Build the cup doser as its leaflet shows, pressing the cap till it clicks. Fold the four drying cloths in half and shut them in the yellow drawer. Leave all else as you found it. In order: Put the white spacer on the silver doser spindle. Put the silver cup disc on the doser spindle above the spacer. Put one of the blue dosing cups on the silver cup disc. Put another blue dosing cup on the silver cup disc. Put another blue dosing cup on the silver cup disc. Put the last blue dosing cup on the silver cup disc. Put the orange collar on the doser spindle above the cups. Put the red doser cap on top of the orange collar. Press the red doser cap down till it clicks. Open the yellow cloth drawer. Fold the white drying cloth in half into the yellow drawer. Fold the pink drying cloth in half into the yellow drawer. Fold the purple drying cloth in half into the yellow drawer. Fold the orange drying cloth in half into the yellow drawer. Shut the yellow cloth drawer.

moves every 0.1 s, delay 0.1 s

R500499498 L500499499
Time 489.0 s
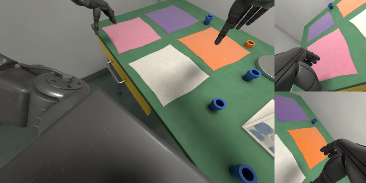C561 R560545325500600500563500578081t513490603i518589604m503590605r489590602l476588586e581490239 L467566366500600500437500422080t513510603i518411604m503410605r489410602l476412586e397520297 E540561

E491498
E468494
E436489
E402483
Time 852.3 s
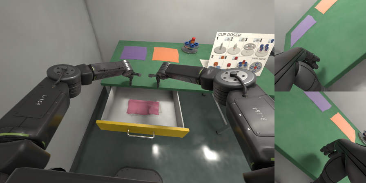C550 R536637388500600495508505600081t512490603i517589604m503590605r490590602l476587586e573562308 L489637391500600495491495400071t513511603i515413605m503440599r490433602l478424590e439566317 E505550

Lm501514471r501521463l504534460
Lr501504481l501511469
Ll500499487
Lr500500498l501500497
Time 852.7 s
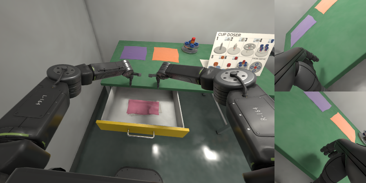C550 R536637388500600495508505600081t512490603i517589604m503590605r490590602l476587586e573562308 L489637391500600495491495400060t513511603i513411604m505464563r491467560l482468554e439566317 E505550

Rm500499500 Lr500499496l500499497
Ri499500500m500485499r500493501l500499500 Lr500500498l500500498
Ri497500500m500463489r500468497l502483506 Lr500500498
Ri496500500m501453469r501447475l505457498 Lr500500499
Rm502467463r502456458l506450475
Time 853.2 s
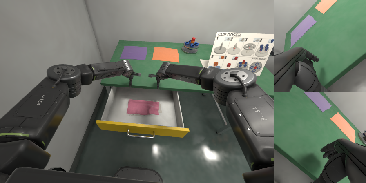C550 R536637388500600495508505600078t512490603i516589604m503571603r489577603l477581589e573562308 L489637391500600495491495400060t513511603i513411604m505464563r492467557l482467551e439566317 E505550

Ri498500500m501485474r501479463l503468459 Lr500500499
Rr501496481l501491469
Rm500498494l500501485
Rm500500495
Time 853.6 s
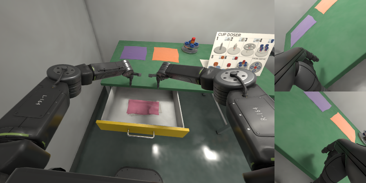C550 R536637388500600495508505600060t512490603i513589604m505537567r491533561l482532555e573562308 L489637391500600495491495400060t513511603i513411604m505464563r492466556l482467550e439566317 E505550

Rr500501496l500500497 B502501500
B506503500
Rr500500498 B513505500
Rr500500499 B521508500
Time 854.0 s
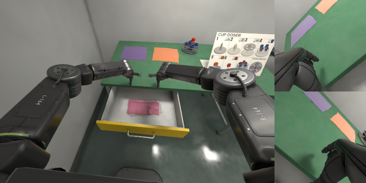C550 R536637388500600495508505600060t512490603i513589604m505537562r492534556l482533550e573562308 L489637392500600495491495400060t513511603i513411604m505464563r492467556l482467550e439566318 E505550

B528511500
B533513500
B538515500
B543517500
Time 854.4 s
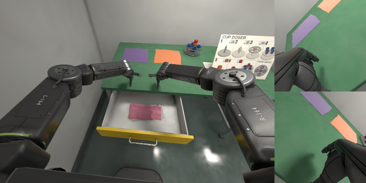C550 R536638388500600495508505600060t512490603i513589604m505537562r492534556l482533550e573563308 L489638392500600495492495400060t513511603i513411604m505464563r492467556l482467550e439567317 E505550

B547518499
B549519499
B551520500
B552521500
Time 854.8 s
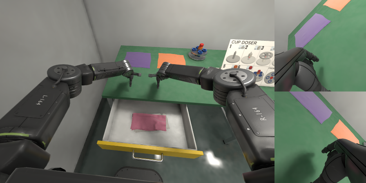C550 R536637388500600495508505600060t512490603i513589604m505537562r492534556l482533550e573562308 L489637392500600495491495400060t513511603i513411604m505464563r492467556l482467550e439566317 E505550

B552521500
B550520500
B547518500
B544517500
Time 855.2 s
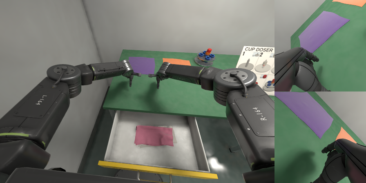C550 R536638387500600495508505600060t512490603i513589604m505537562r492534556l482533550e573562307 L489638391500600495491495401060t513511603i513411604m505464563r492467556l482467550e439566316 E505550

L501498497 B540516500
B535514500
B529511500
B523509500
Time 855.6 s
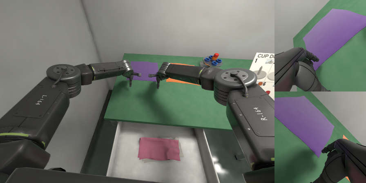C550 R536638387500600495508505600060t512490603i513589604m505537562r492534556l482533550e574562307 L489638391500600495491495401060t513511603i513411604m505464563r492467556l482467550e439566316 E505550

B516507500
B509504499
hold
hold
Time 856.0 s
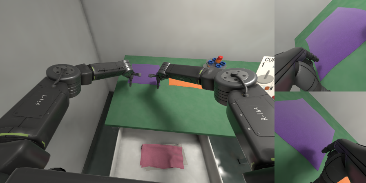C550 R536638387500600495508505600060t512490603i513589604m505537562r492534556l482533550e574562307 L489638391500600495491495401060t513511603i513411604m505464563r492467556l482467550e439566316 E505550

hold
hold
hold
hold
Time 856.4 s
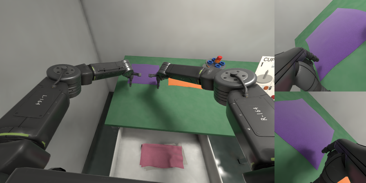C550 R536637388500600495508505600060t512490603i513589604m505537562r492534556l482533550e573562308 L489637392500600495491495400060t513511603i513411604m505464563r492467556l482467550e439566317 E505550

hold
hold
R500503498 L500503498
R499507498 L499507498
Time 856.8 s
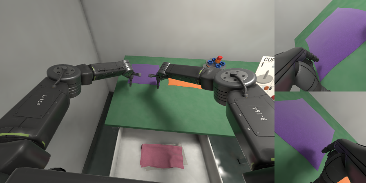C550 R536637388500600495508505600060t512490603i513589604m505537562r492534556l482533550e573562308 L489637391500600495491495400060t513511603i513411604m505464563r492467556l482467550e439566317 E505550

R499513498 L499513497
R499516497 L498516497
R499516497 L499516497500499500500
R499513497 L499513497
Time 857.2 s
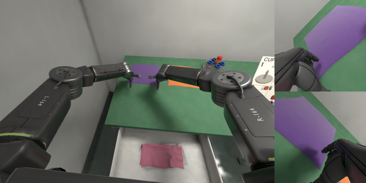C550 R536640387500600495508505600060t512490603i513589604m505537562r492534556l482533550e572565308 L489640391500600495491495401060t513511603i513411604m505464563r492467556l482467550e440568317 E505550

R499509498 L499508498
R500504498
hold
hold
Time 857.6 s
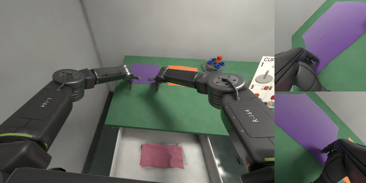C550 R536645387500600495508505600060t512490603i513589604m505537562r492534556l482533550e571567307 L488645391500600495492495400060t513511603i513411604m505464563r492467556l482467550e441571316 E505550

L500499498
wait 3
L500499498
hold
hold
L500499498
R500500498 L500500498
R500501498
L500501498
R500501498 L500501498
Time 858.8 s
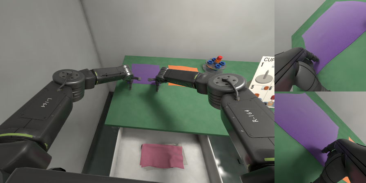C550 R536645387500600495508505600060t512490603i513589604m505537562r492534556l482533550e571567307 L488645391500600495492495400060t513511603i513411604m505464563r492467556l482467550e441571316 E505550

R500501498 L500501498
R500501498 L500501498
R499501498
R499502498 L500501498
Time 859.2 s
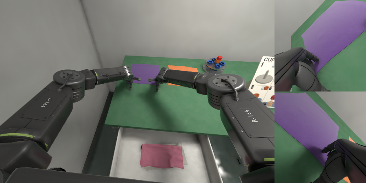C550 R536646387500600495508505600060t512490603i513589604m505537562r492534556l482533550e571568307 L489646391500600495492495400060t513511603i513411604m505464563r492467556l482467550e441571316 E505550

hold
R500501498
hold
Ri501500500
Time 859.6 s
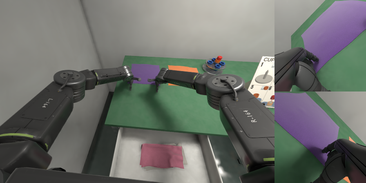C550 R536646387500600496508504600061t512490603i512589604m505537562r492534556l482533550e570568308 L489646391500600495492495400060t513511603i513411604m505464563r492467556l482467550e441572316 E505550

hold
hold
hold
hold
L499500499
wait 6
R499501496 L500500496i499500500
R499501492 L499500492
R499500487 L499500487
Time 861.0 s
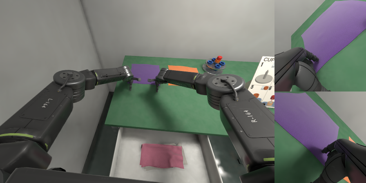C550 R536646387500600496508504600061t512490603i513589604m505537562r492534556l482533550e570568308 L488646390500600495492495400061t513511603i513410603m505464563r492467556l482467550e441572316 E505550

R499500482i501500500 L498500482
R498499477 L498500478i500503501
R498500474 L498499475
R498500473i500499500 L498499474i500504502
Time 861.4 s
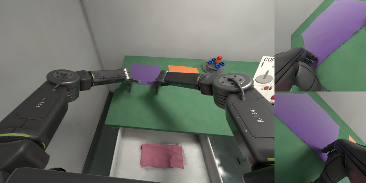C550 R535646382500600496508504600061t512490603i513590603m505537562r492534556l482533550e574566307 L488646385500600495492495400062t513511603i512408603m505464563r492467556l482467550e436571315 E505550

R498500472i500499500 L498500473i500505502
R498499473i500499500 L498500474
R498500473 L497500474i501502501
R497500473 L498499474i501499500
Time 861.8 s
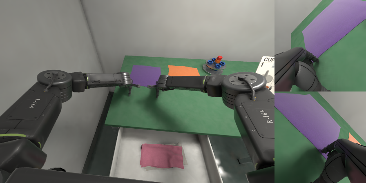C550 R535646373500600496508504600060t512490603i513588604m505537562r492534556l482533550e580564305 L487646377500600495492495400059t513511603i512413604m505464563r492467556l482467550e430570314 E505550

R498500473 L497500473
R498500473i499501499 L498500473i500498499
R498500473 L498501474
R498500473 L498501474
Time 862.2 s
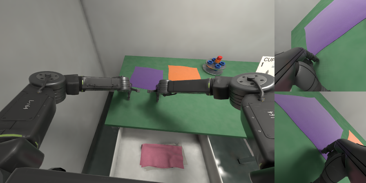C550 R534646365500600496508504600060t512490603i513588604m505537562r492534556l482533550e585563304 L487646368500600495492495400060t513511603i513412604m505464563r492467556l482467550e425570313 E505550

R498500473 L498501474
R498500474i500502499 L498501473
R498500474i500503498 L498500473i500497499
R498500474 L498500473
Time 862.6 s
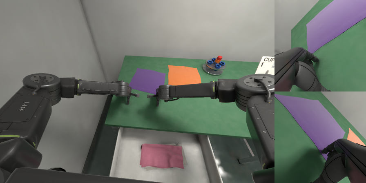C550 R533646357500600496508504600060t512490603i512588604m505537562r492534556l482533550e588563302 L486646360500600496492496400060t513511603i513412604m505464563r492467556l482467550e420571311 E505550

R498500473i500503498 L497500474
R498500473 L497500474
R497500474i500502499 L498500474i500501500
R497500476i500501500 L498500475
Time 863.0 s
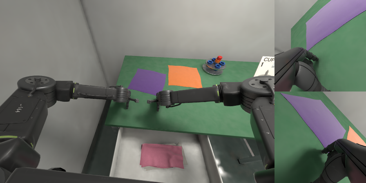C550 R533646349500600496508504600060t512490603i512588604m505537562r492534556l482533550e591563301 L485646353500600495492495400061t513511603i513409603m505464563r492467556l482467550e417572309 E505550

R498501478 L498500478i500502501
R499501481 L498500482
R499502485 L499500485
R499501490i501499500
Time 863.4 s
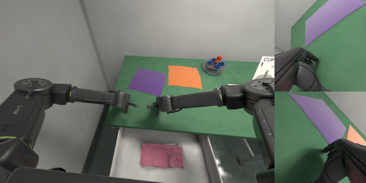C550 R532646342500600496508505600061t512490603i512590603m505537562r492534556l482533550e593564299 L485646346500600495492495400061t513511603i513410604m505464563r492467556l482467550e414573308 E505550

hold
Ri501497501
L500500498
R500500499 Li500502501
Ri500496502
hold
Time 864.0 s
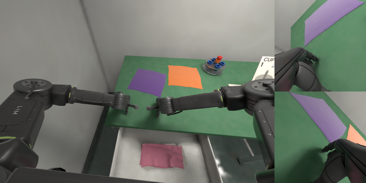C550 R532647340500600495508505600062t512490603i513591603m505537562r492534556l482533550e594564299 L485646343500600495492495400061t513511603i513410603m505464563r492467556l482467550e414573307 E505550

Ri500495502 Li500503501
hold
R500499500 L500499501
R501495502i500496501 L501495505i500503501
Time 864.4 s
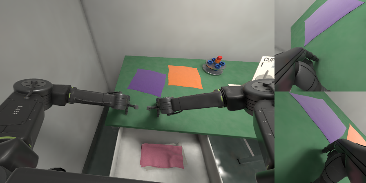C550 R532647340500600496508504600061t512490603i513590604m505537562r492534556l482533550e594564299 L485647343500600495492495400061t513511603i513410603m505464563r492467556l482467550e414573307 E505550

R501491505499500500500 L502491511i500503501
R502487510i500497501 L503487518
R503487515499500500500i500502500 L504487524i500499500
R504491519i500503499 L505491530e512492508
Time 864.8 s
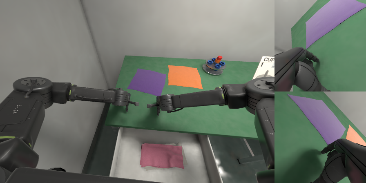C550 R532644342500600495508505600059t512490603i513586605m505537562r492534556l482533550e594562299 L485644347500600495492495400059t513511603i513413604m505464563r492467556l482467550e414572308 E505550

R504495523 L506495534i500498499e516494509
R504498526 L507498538i500499500e520495510
R505499528 L508498539
R505499529 L508499540
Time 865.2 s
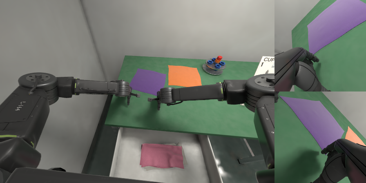C550 R534642350500600494508506599059t512490603i513586605m505537562r492534556l482533550e593560300 L487642359500600494492494400060t513511603i513412604m505464563r492467556l482467550e419570311 E505550

R505499529 L508499540
R505498528 L508499539
R505500526 L507500536
R504504523 L506503533
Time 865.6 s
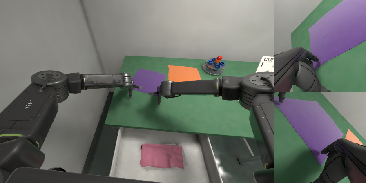C550 R535642360500600494508506599059t512490603i513586605m505537562r492534556l482533550e590560302 L490642373500600494492494400060t513511603i513411604m505464563r492467556l482467550e426570313 E505550

R504507519 L505506527
R503509514 L504508521
R502507509 L502508514
R501504504 L501505507
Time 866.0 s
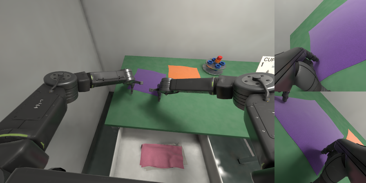C550 R536645366500600494508506599059t512490603i513586605m505537562r492534556l482533550e587562303 L491644382500600494492494400060t513511603i513411604m505464563r492467556l482467550e434572315 E505550

hold
hold
Ri500504499
hold
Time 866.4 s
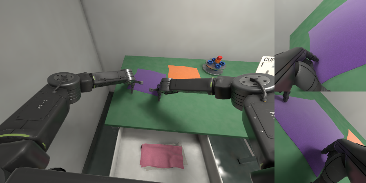C550 R537645367500600494508506600059t512490603i513586605m505537562r492534556l482533550e586563303 L492645383500600495492495400060t513511603i513411604m505464563r492467556l482467550e436573315 E505550

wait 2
R500500499 L500500499
R500501499i500499500 L500501499
R500502499 L500502499
R500503499 L500502499
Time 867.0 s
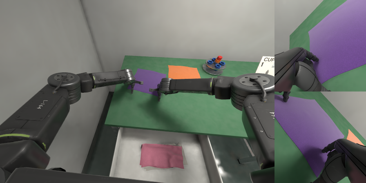C550 R537646367500600494508506600061t512490603i513590604m505537562r492534556l482533550e586563303 L492646383500600495492495400060t513511603i513411604m505464563r492467556l482467550e436573315 E505550

R500503499
R500503499 L499502499
hold
R500502499
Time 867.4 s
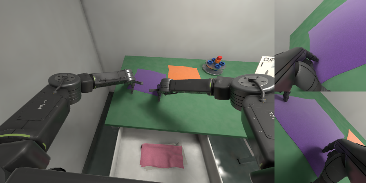C550 R537646368500600495508505600061t512490603i512590603m505537562r492534556l482533550e586564304 L492646384500600495492495400060t513511603i512411604m505464563r492467556l482467550e437574316 E505550

L500502499
Ri501498501 Li501501500
hold
Ri501497501
Ri501495501
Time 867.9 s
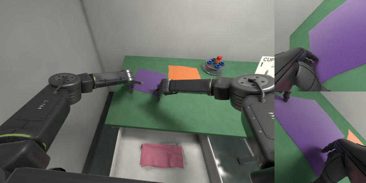C550 R537646368500600495508505600061t512490603i512590603m505537562r492534556l482533550e586564304 L492646384500600496492496400061t513511603i512410603m505464563r492467556l482467550e437574316 E505550

Ri501495502
Ri501493502 Li501502501
Ri501492502
Ri501491502 Li501503501
Ri501490503 Li502504501
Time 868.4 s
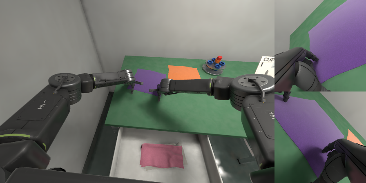C550 R537646368500600495508505600061t512490603i513589603m505537562r492534556l482533550e586564304 L492646384500600496492496400061t513511603i512410603m505464563r492467556l482467550e437574315 E505550

Ri501489503 Li502505502
Ri501487503 Li502507502
Ri502488503 Li501508503
Li501509503
Li501510503
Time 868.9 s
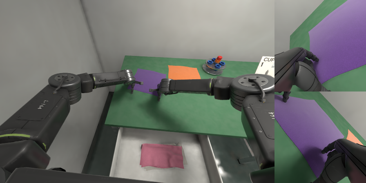C550 R537646368500600496508504600060t512490603i512587604m505537562r492534556l482533550e586564303 L492646384500600496492496400060t513511603i513412604m505464563r492467556l482467550e437574315 E505550

Li502511503
hold
R499502496 L499502495
R499502494 L499502492i502511502
R499502491 L498502488i501511502
R499502488 L498502484
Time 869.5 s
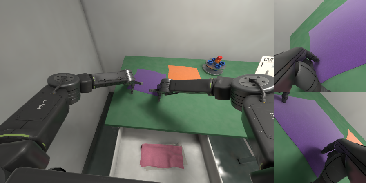C550 R537646367500600496508504600059t512490603i513586604m505537562r492534556l482533550e586564303 L491646383500600496493496400058t513511603i514415605m505464563r492467556l482467550e436573315 E505550

R499502486 L498502480
R498502484 L497501478
R499501484 L497501477
R499501484 L497501477i500509502
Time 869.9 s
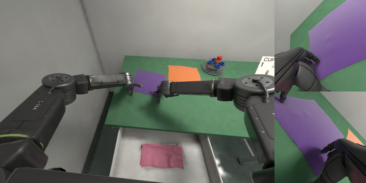C550 R536646364500600496508504600059t512490603i514586605m505537562r492534556l482533550e587563302 L491646377500600496492496400058t513511603i514416605m505464563r492467556l482467550e432573314 E505550

R499502484 L497501476
R499502484i500490502 L497501476
R499502484 L497501477
R499502485i499490502 L497501479
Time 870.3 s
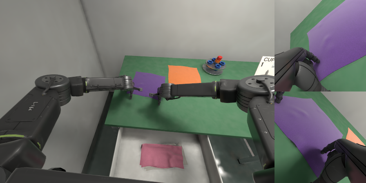C550 R536646359500600496508504600059t512489603i514585605m505537562r492534556l482533550e589563301 L490646370500600496492496400057t513511603i513417605m505464563r492467556l482467550e427573313 E505550

R499502487 L497501483
R499502490 L498502486
R500502493i500491502
Li500507501
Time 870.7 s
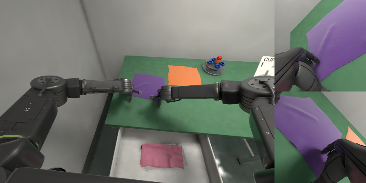C550 R536646356500600496508504600058t512489603i513584605m505537562r492534556l482533550e591563301 L490646366500600496492496400057t513511603i513418606m505464563r492467556l482467550e424574312 E505550

hold
hold
R500501497
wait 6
Li500508501
hold
Ri501492501
hold
hold
